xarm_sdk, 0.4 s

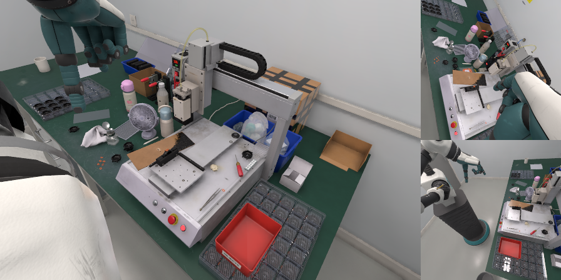R 254 -360 667, 0 0 -100, 100 0 0, 72, tips 15 -12 123, 15 105 124, 6 44 75, -10 40 68, -22 39 62. Camera -66 -498 827, 75 -9 -65, -8 -100 5
arm.set_servo_cartesian([254.1, -359.6, 666.9, 179.8, -0.2, 89.9])
arm.set_gripper_position(637)
arm.move_thumb(15.1, -12.3, 123.0)
arm.move_index(15.2, 105.4, 123.7)
arm.move_middle(5.8, 43.8, 74.9)
arm.move_ring(-9.8, 39.7, 68.0)
arm.move_little(-21.8, 38.7, 62.2)

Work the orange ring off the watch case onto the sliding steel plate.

arm.set_servo_cartesian([255.9, -373.9, 672.6, 178.6, 3.2, 87.9])
arm.set_gripper_position(455)
arm.move_thumb(15.1, -0.3, 124.0)
arm.move_index(15.2, 87.0, 121.1)
arm.move_middle(6.0, 43.7, 75.1)
arm.move_ring(-10.0, 39.7, 66.4)
arm.move_little(-21.0, 38.9, 59.7)
